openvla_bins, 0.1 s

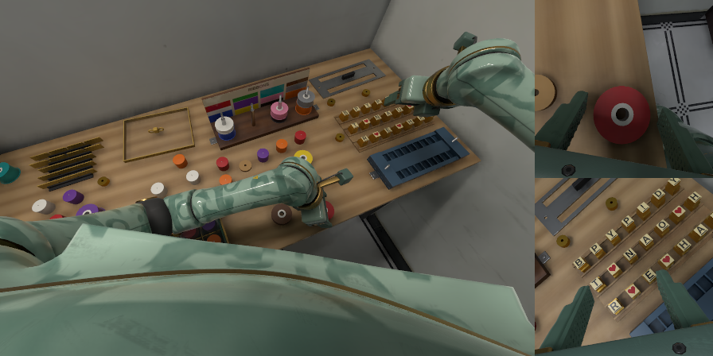R 341 -188 526, 7 -15 99, 99 12 -5, 65. L 150 82 555, 50 36 79, 4 90 -44, 72. Base. Camera 569, 0 -43 -90

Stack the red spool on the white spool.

128 128 128 128 128 128 150 128 130 131 128 128 128 167 128 128 128
